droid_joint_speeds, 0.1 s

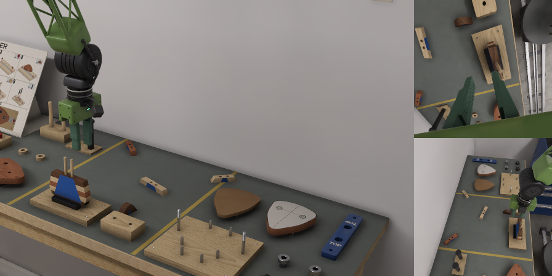R joints -10 27 124 0 29 -84, 668 107 174, 0 0 -100, -100 -7 0, 32. Torso joints 684. Base. Camera -346 -1028 883, 74 53 -41, 60 -80 4

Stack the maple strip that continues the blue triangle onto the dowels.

[0.16, 0.30, -0.29, 0.01, -0.01, 0.03, 0.70, 0.002, 0.000, 0.000, 0.00]
